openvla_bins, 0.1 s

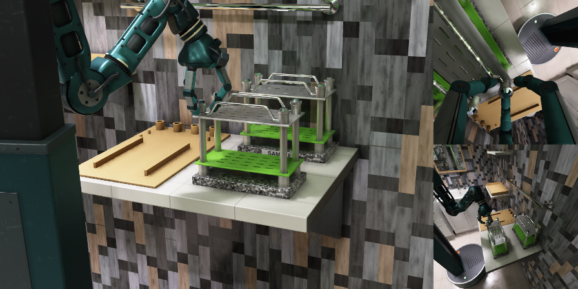R -34 -86 1319, 1 95 33, -100 2 -4, 35, tips 0 -26 151, 22 13 151, -23 13 152. Base. Camera 525, -3 -95 -32

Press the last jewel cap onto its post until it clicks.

128 128 128 128 128 128 68 128 128 128 128 129 129 128 128 128 128 128 128
